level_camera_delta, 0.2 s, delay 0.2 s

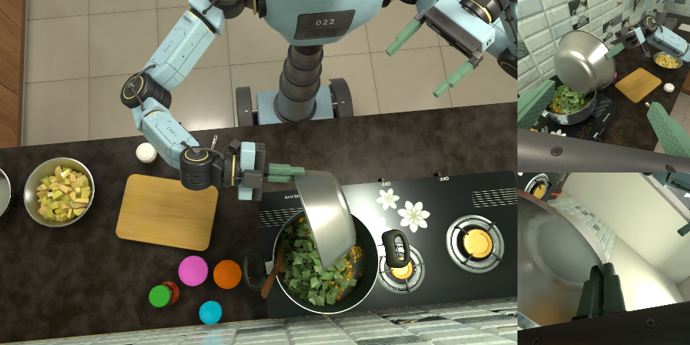R 71 807 169, 100 8 -5, 9 -61 79, 3. L 279 679 338, -68 42 -60, -57 22 79, 110. Camera 1276, -1 98 21, 100 1 0

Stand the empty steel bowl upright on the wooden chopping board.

R448512528489497531497 L500500500
